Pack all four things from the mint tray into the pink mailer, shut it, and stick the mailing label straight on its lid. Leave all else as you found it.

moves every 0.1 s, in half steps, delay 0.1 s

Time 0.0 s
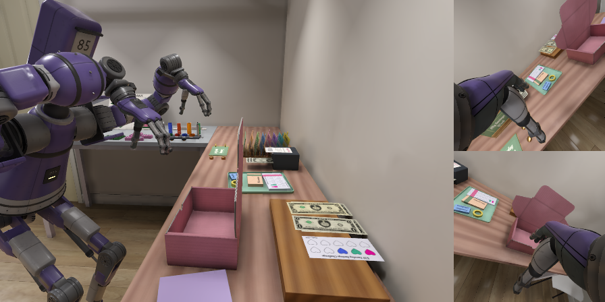C517 R443549416500600500593500463096t515488623i521606624m504606625r487607622e388512357 L462537504500600500407500536096t515512623i521394624m504394625r487393622e409536563

hold
B501498500
B503492501
B507484501
B510476502
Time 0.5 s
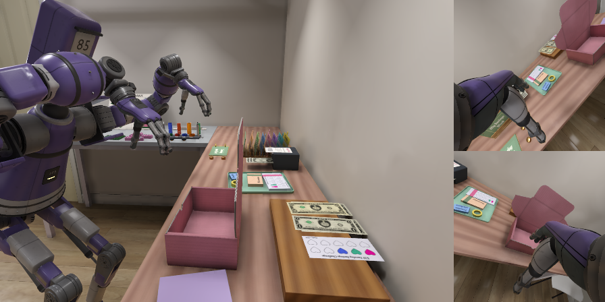C517 R443549414500600500593500464096t515488623i521606624m504606625r487607622e388512355 L462537503500600499407500536096t515512623i521394624m504394625r487393622e409536562

B512471502
B512469503
B512469503
B512471502
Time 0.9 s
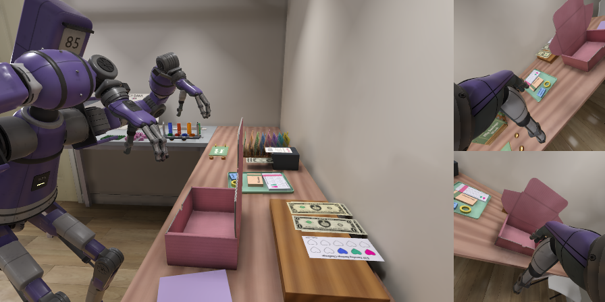C517 R444549401500600500593500464096t515488623i521606624m504606625r487607622e389512343 L462537490500600500407500535096t515512623i521394624m504394625r487393622e408536549

B510475502
B508482502
B505489501
hold
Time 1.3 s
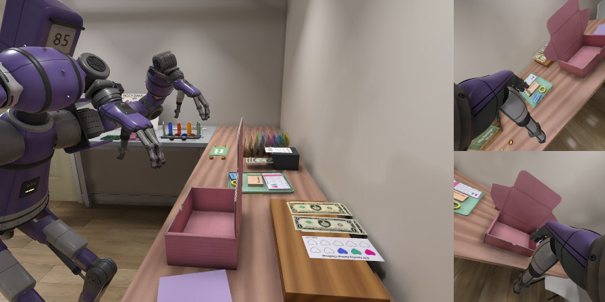C517 R444549391500600500594500465096t515488623i521606624m504606625r487607622e390512332 L462537479500600500406500535096t515512623i521394624m504394625r487393622e408536538

hold
hold
hold
hold
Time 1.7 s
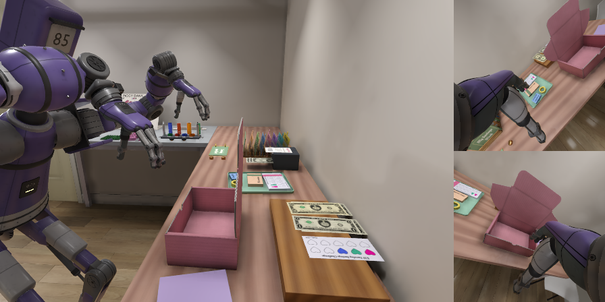C517 R444549391500600500594500465096t515488623i521606624m504606625r487607622e390512331 L462537479500600500406500535096t515512623i521394624m504394625r487393622e408536537

hold
hold
L516512498500498500500t500497501i500503501m500504500r500504500
L534524494499496498500t500491501i500509501m500509500r500510500
L554540488500494497500t500488501i500511501m500512500r500512500
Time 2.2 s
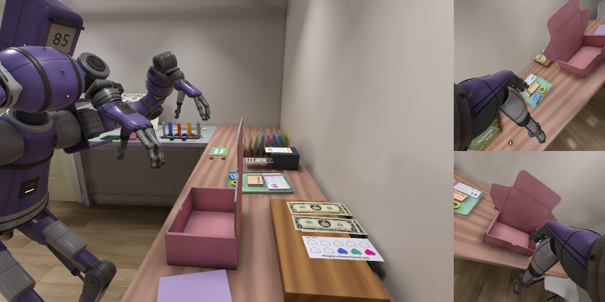C517 R444549391500600500594500465096t515488623i521606624m504606625r487607622e390512331 L464538479500600500406500534096t515512623i521395624m504395625r488394622e408536537

L570552486500490497500t500489500i500512500m500512500r500512500
L579558484499488496500t500494500i500504500m500501500r500505500
L582560485498486494500t500491501i500505500m500503500r500506500
L583562483498486494500t500497500i500502500m500503500r500502500
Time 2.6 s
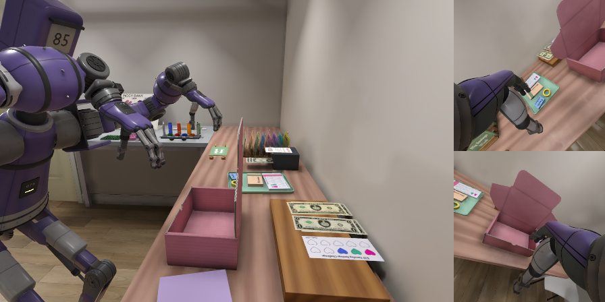C517 R444549391500600500594500465096t515488623i521606624m504606625r487607622e390512331 L478548476502600500404502528075t515498624i521409626m504407625r488408622e412537534

L582562485499486493500t500497500i500504500m500505500r500504500
L583562483499486493500m500505500
L586562484499486496500t500489500i500507500e541510465
L585560485499486496500t500499500i500501500m500502500e542508463
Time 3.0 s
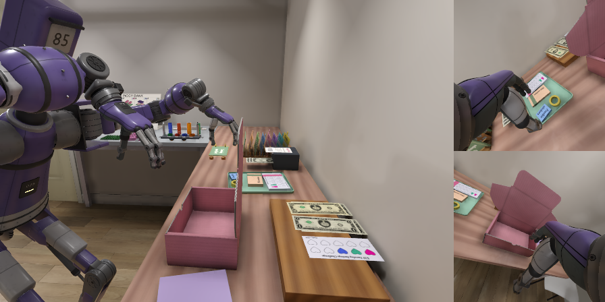C517 R444549391500600500594500465096t515488623i521606624m504606625r487607622e390512331 L496562473505600499402505518067t515494625i521412626m504411625r488412622e420540529

L583560483499486493500t500493500i500504500m500503500e541510461
L581558483499488493500t500505500i500498500m500501500
L573554486499490496500i500498500m500499500
L549546492499492496500m500499500
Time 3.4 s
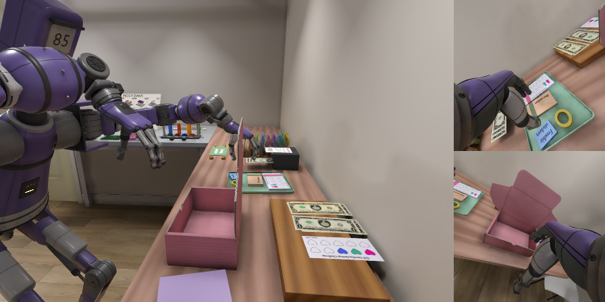C517 R444549391500600500594500465096t515488623i521606624m504606625r487607622e390512331 L515575470508600499401508508058t515488625i521416626m504414625r488413622e429542520

L525532496m500499500
L510518497
L506510498
hold
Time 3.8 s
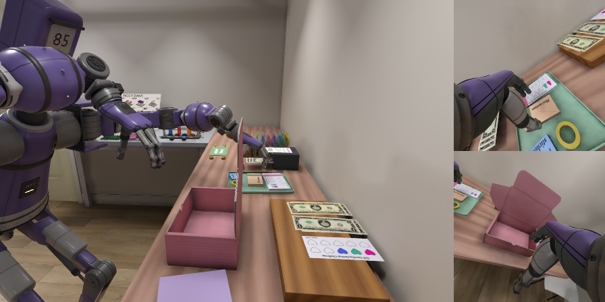C517 R444549391500600500594500465096t515488623i521606624m504606625r487607622e390512331 L522583468510600499401510504065t515493625i521413626m504413625r488413622e433545516

hold
hold
hold
L497518492t500502500i500499500m500499500r500499500
L495536486500500497500
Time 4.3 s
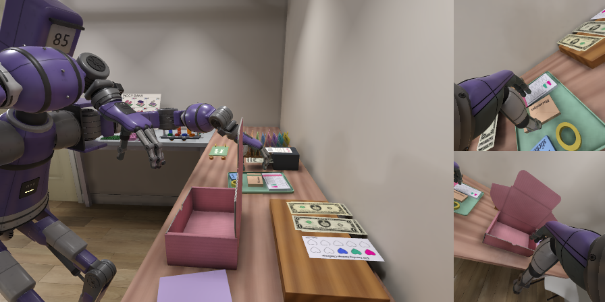C517 R444549391500600500594500465096t515488623i521606624m504606625r487607622e390512331 L522584468510599499401510504065t515493625i521413626m504413625r488413622e433545515

L497544487i500499500m500499500
L499540493
L500532497
L500524500
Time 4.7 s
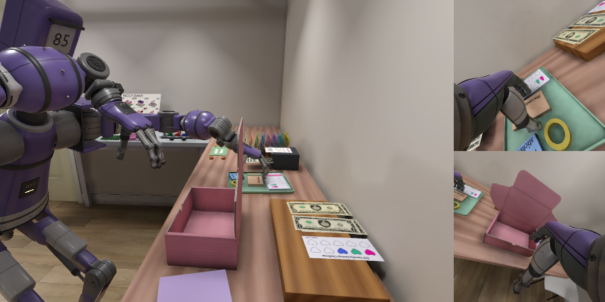C517 R444549391500600500594500465096t515488623i521606624m504606625r487607622e390512331 L522593466511599499401511504068t515495625i521412626m504412625r488412622e433549515

L498518501
L498514501t500499500i500502500m500502500r500502500
L497516500t500499500i500501500m500501500
L496516501500500497500t500494500i500503500m500502500r500504500
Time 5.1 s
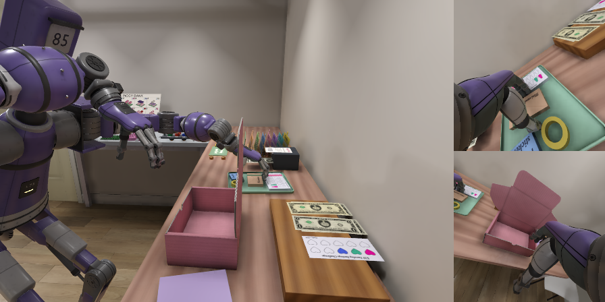C517 R444549391500600500594500465096t515488623i521606624m504606625r487607622e390512331 L522594466511599499401511504066t515494625i521413626m504413625r488413622e433549515

L494516502t501492500i500504500m500503500
L494516502i500504500r500504500
L494516502502500496500t501491500i500505500m500504500
L496514501t501491500i500505500m500504500
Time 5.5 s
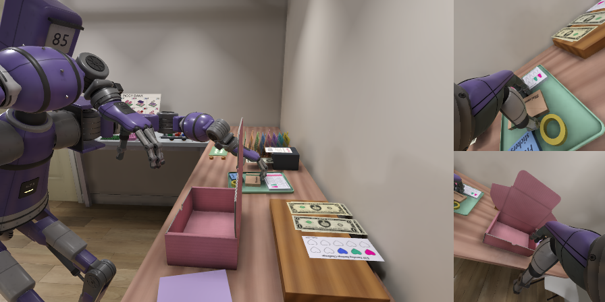C517 R444549391500600500594500465096t515488623i521606624m504606625r487607622e390512331 L520594466513599499401513504057t514489624i521417626m504416625r488417622e432550516

L501510502t501495500i500503500m500502500
L507504502500500500500t501501500i500498500m500499500r500498500
L508504501t500505500i500495500m500496500r500496500
L507504499501500502500t500505500i500494500r500496500
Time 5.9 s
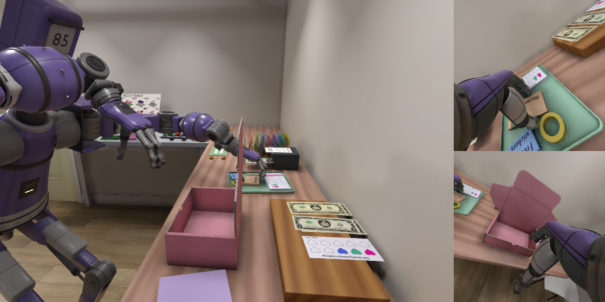C517 R444549390500600500594500465096t515488623i521606624m504606625r487607622e390512331 L520595466512599499401512505056t515488624i521418626m504417625r488417622e432550516

L507510499501500514500t500505500i500496500
L506514501501500524500
L503512500501500517500t500504500
Lt500504500
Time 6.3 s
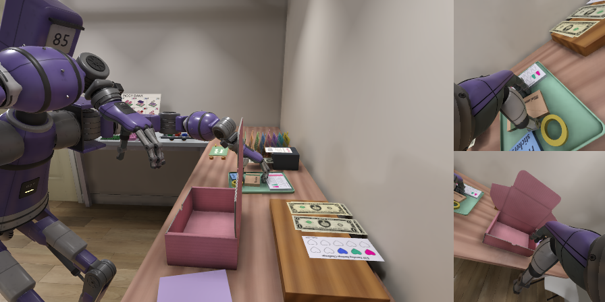C517 R444549390500600500594500465096t515488623i521606624m504606625r487607622e390512331 L521596466501600499400501505063t515492624i521414626m504414625r488414622e435549512

Lt500502500
Lt500497500i500502500m500503500r500503500
Lt500495500i500504500m500505500r500505500
Lr500505500
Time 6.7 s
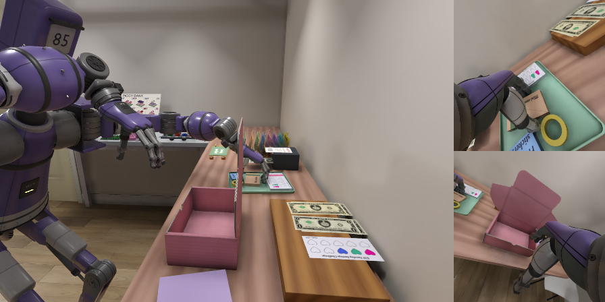C517 R444549391500600500594500465096t515488623i521606624m504606625r487607622e390512331 L521596466501600499400501505064t515493624i521414626m504416625r488416622e436549512

Lt500494500i500504500m500505500r500505500
Li500504500m500505500r500505500
Lt500495500i500505500m500505500r500505500
Lt500499500m500505500r500499500
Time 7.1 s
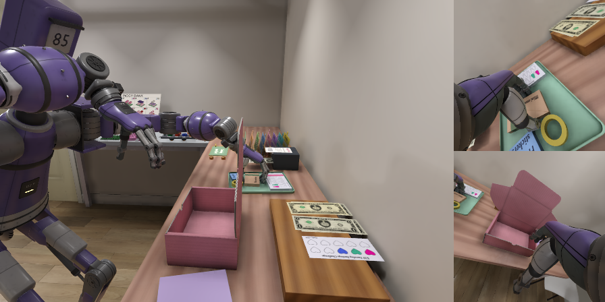C517 R444549391500600500594500465096t515488623i521606624m504606625r487607622e390512331 L521596466500600499400500505058t515491624i521416626m504421625r488421622e436549512

Li500505500m500499500r500499500
Li500505500m500499500
Lt500499500i500505500
Li500505500
L498506501501500502500i500505500
Li500505500
Li500505500
Li500505500
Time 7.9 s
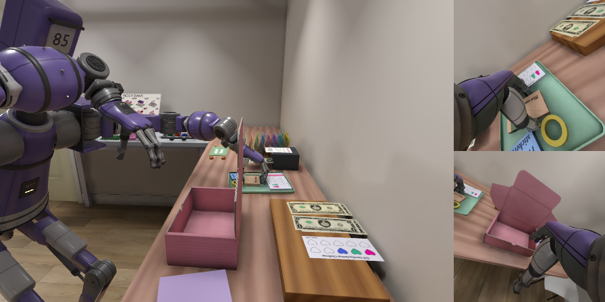C517 R444549391500600500594500465096t515488623i521606624m504606625r487607622e390512331 L521596466501600499400501505056t515491624i521421626m504421625r488420622e436549512

Li500506500
hold
Lt500494500i500503499m500501500r500501500
Lt501488500i500505499m500503500
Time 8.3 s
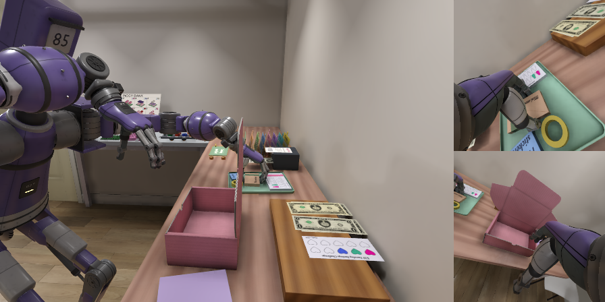C517 R444549391500600500594500465096t515488623i521606624m504606625r487607622e390512331 L522596466501600499400501504055t515491624i521423626m504421625r488420622e435549512

Lt501482498i500509498m500504499r500502500
Lm500504499
Lt501483498i499511498m500505499r500503499
hold
L500506500
Lr500502500
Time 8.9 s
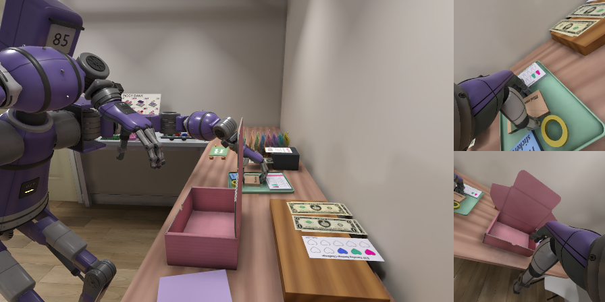C517 R444549391500600500594500465096t515488623i521606624m504606625r487607622e390512331 L521596466500600500400500505052t515489624i521423625m504422625r487421621e436549512

R500500497t500502501i500498501m500497500r500497500 L500504500
R499500483t500508501i500492501m500492500r500492500 L498490497e500488500
R499498463t500511501i500489501m500488500r500488500 L492472493
R496496440t500512500i500487500m500488500r500488500 L478450482
R494496421t500512500i500489500m500488500r500488500 L461444467
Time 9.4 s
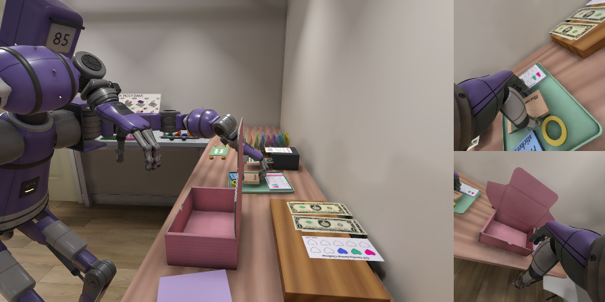C517 R444548383500600500594500465080t515499624i521593626m504594625r488594622e386513325 L519590464500600500400500504052t516489624i521423625m504422625r487421621e435546512

R493494406t500512500i500489500m500488500r500488500 L445448452
R494494404t500514500i500488500m500488500r500488500 L435460442500502500500t499483498
R494494401t500513500i500489500m500488500r500488500e436518453 L431466437
R494494401t500511500i500488500m500488500r500488500 L430468433501502502500e509484488
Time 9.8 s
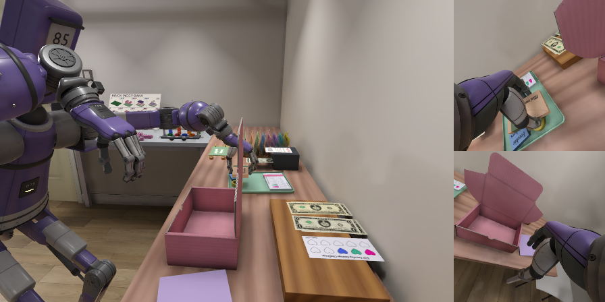C517 R443547365500600500594500465053t515513624i521580626m504581625r488581622e377518316 L508582454501600500400501505052t515489624i521423625m504422625r487421622e435544513

R492494402t500509500i500495500m500493500r500495500 L434468427501502502500e514482479
R494494404t500502500i500494500m500495500r500495500 L438468424e520484467
R495494408t500502500m500497500r500497500 L446472418500502503500e526486455
R496494417m500499500 L457474412498504501500e530484441
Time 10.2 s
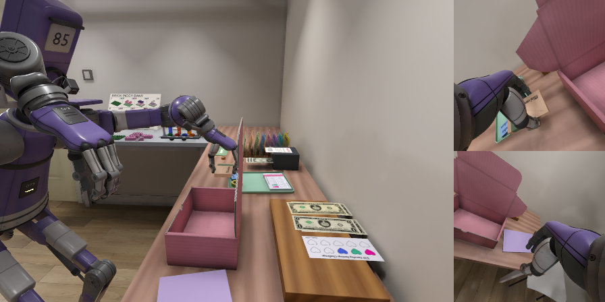C517 R441546343500600500594500465034t515522624i521571626m504571625r488572622e363522308 L493575438500600500400500506052t515489624i521423625m504422625r487421622e438541509

R498496438t501512498i500493499m500496499 L466478407
R498498461t500501500i500499500m500499500 L474480404501502502500
R498498481t500508498i500495499m500496499 L482484402501502502500
R500500490t499496501i500503500m500501500 L490490402500502500500e521484413
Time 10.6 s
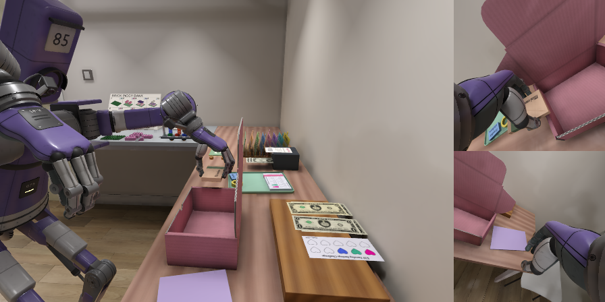C517 R441545331500600500594500465025t516527624i521567625m504569625r488570622e357525305 L487570417500600500400500508052t515489624i521423625m504422625r487421622e445538494

R500500497 L493492399
L494492401499502498500
L496498404
L499502414500502500500
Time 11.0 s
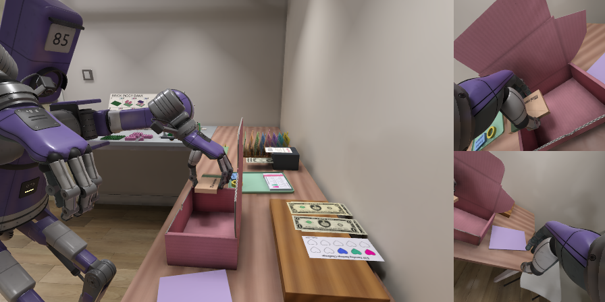C517 R441545330500600500594500465029t515525624i521569625m504569625r488570622e356525305 L485568395500600500400500509052t515489624i521423625m504422625r487421622e448536473

L499510437
L500514467
L501512484
L501506492
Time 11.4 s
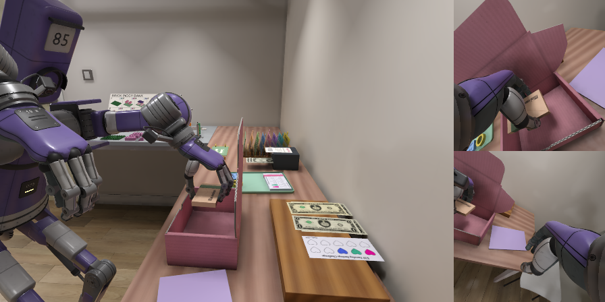C517 R441545330500600500594500465030t515525624i521569625m504569625r488570622e356525305 L485570383499600500401499510052t515489624i521423625m504422625r487421622e448536459

L500502497499500498500
hold
hold
hold
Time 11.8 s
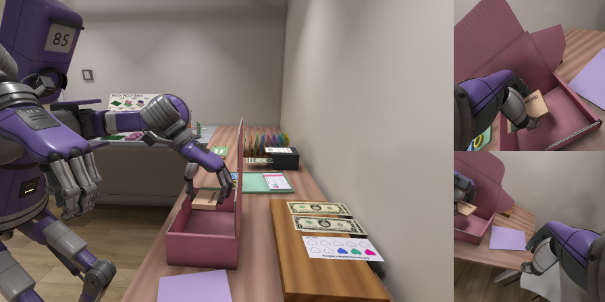C517 R441545331500600500594500465030t515525624i521569625m504569625r488570622e356525305 L485571383500600500401500510052t515489624i521423625m504422625r487421622e448537459

L503516500e501502502
L506536498e501510502
L504554499
L503564500
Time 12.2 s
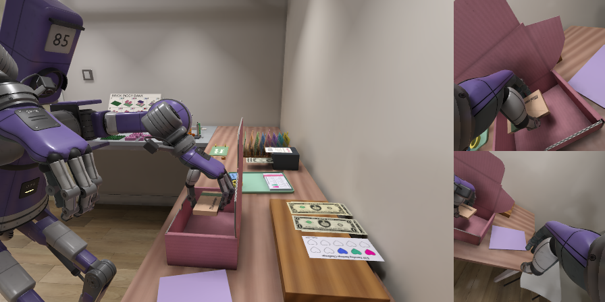C517 R441545330500600500594500465030t515525624i521569625m504569625r488570622e356525305 L486578382500600500401500510052t515489624i521423625m504422625r487421622e448539459

L501570502
L500564500
L500550500
L500532500
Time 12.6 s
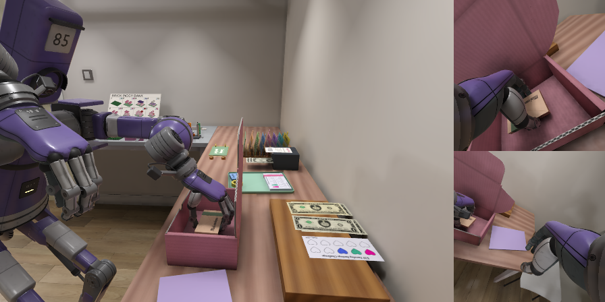C517 R441545330500600500594500465030t515525624i521569625m504569625r488570622e356525305 L486591382500600500401500510052t515489624i521423625m504422625r487421622e448546460

L500526500
L500522500t499487499i500508499m500504499
Lt500496500i500503500m500501500r500501500
L500502500t500501500i500499500m500499500r500499500
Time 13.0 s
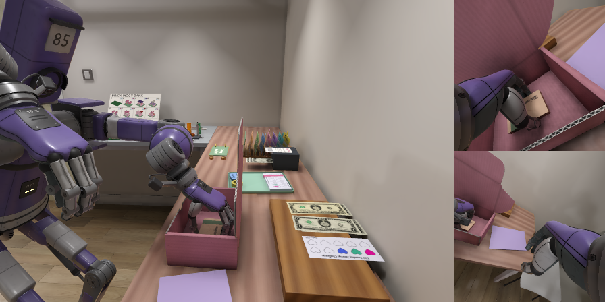C517 R441545330500600500594500465030t515525624i521569625m504569625r488570622e356525305 L486596382500600500401500510052t515489624i521423625m504422625r487421622e448549460

Lt500501500i500498500m500498500r500498500
Lt500501500i500498500m500498500r500497500
Lt500502500i500497500m500497500r500497500
Lt500505500i500492500m500493500r500493500
Lt500505500i500491500
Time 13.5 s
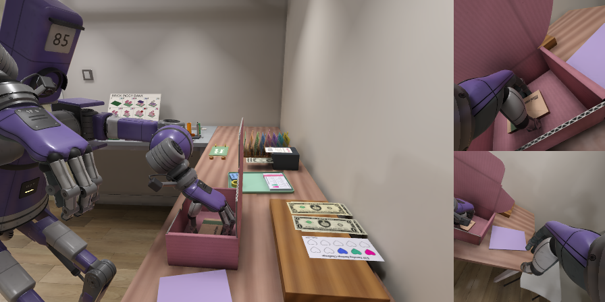C517 R441545331500600500594500465030t515525624i521569625m504569625r488570622e356525305 L486596382500600500401500510058t515492624i521420625m504419625r487418622e448549460

Lt500502500i500491500m500495500
Lt500498500i500497500m500497500
Li500501500
Lm500498501
hold
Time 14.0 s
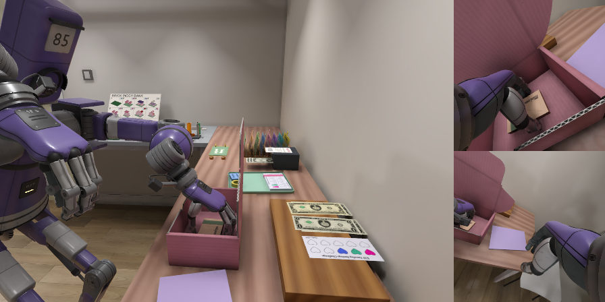C517 R441545331500600500594500465030t515525624i521569625m504569625r488570622e356525305 L486596382500600500401500510067t515494624i521412625m504413625r487412622e448549460

Lm501499501
hold
L500498500e500490500
L500482500
L500460503m500501500
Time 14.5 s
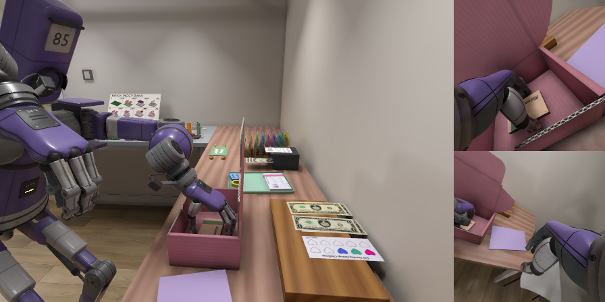C517 R441545331500600500594500465030t515525624i521569625m504569625r488570622e356525305 L486595382500600500401500510066t515493624i521413625m505412626r487412622e448549460

L499434508
L497414515t500503500i500497500m499498499r500497500
L491412535500498500500t500508500i500492500m499492499r500491500e502454529
L490418556t500512500i500490500m500488499r500489500e501454547
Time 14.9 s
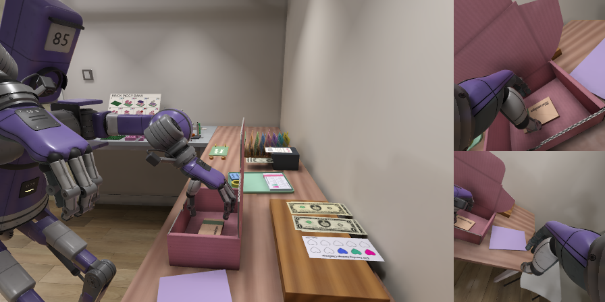C517 R441545330500600500594500465030t515525624i521569625m504569625r488570622e356525305 L485580385500600500400500510069t515495624i521411625m504411625r487411622e448542461

L489444577502496499500i500491500m500491500r500491500
L487474594502496499500
L493498602502496499500
L498508605499496498500
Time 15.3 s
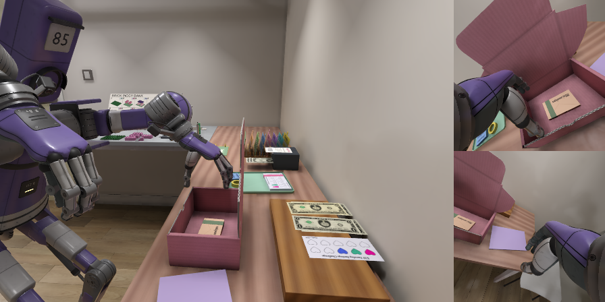C517 R441545330500600500594500465030t515525624i521569625m504569625r488570622e356525305 L483570403502600500400502507090t515506624i521401625m504400625r487400622e448536476

L508514605499496498500e476508600
L517516603502496499500
L531514595502496499500
L544516590500496500500
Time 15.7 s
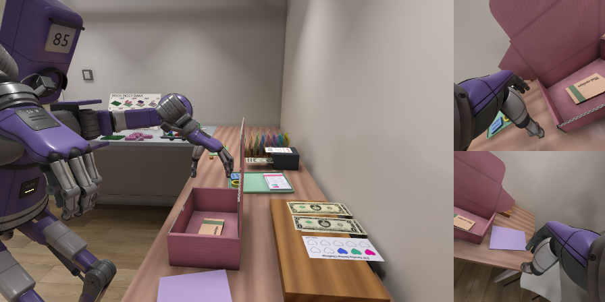C517 R441545331500600500594500465030t515525624i521569625m504569625r488570622e356525305 L485572426504600500400504504090t515506624i521401625m504400625r487400622e443539498

L559516583500496500500
L572514573500494497500e480504536
L581514566
L588514561500496497500
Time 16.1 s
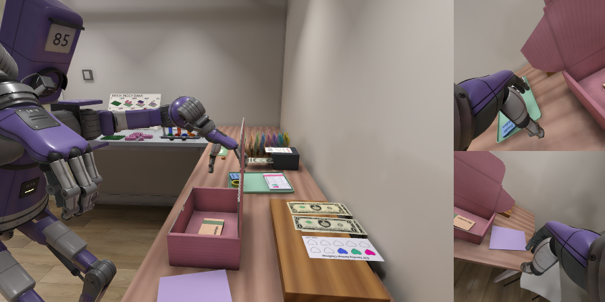C517 R441545330500600500594500465030t515525624i521569625m504569625r488570622e356525305 L502576445505600500400505500090t515506624i521401625m504400625r487400622e437541510

L589512550500496497500
L591510546500496497500
L593510545500496497500
L596512545500496497500
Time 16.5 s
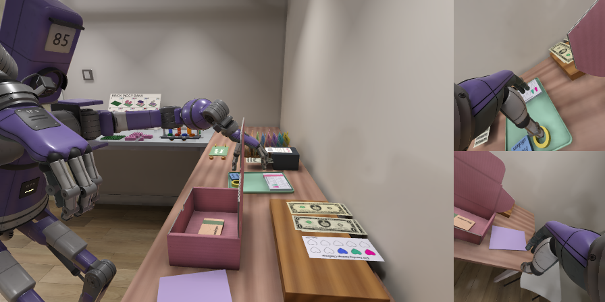C517 R441545330500600500594500465030t515525624i521569625m504569625r488570622e356525305 L519578455505600500400505498090t515506624i521401625m504400625r487400622e438543508

L591514539500496497500e522500453
L581516533e521500448
L558516523499498496500e518500461
L535518513e510506474
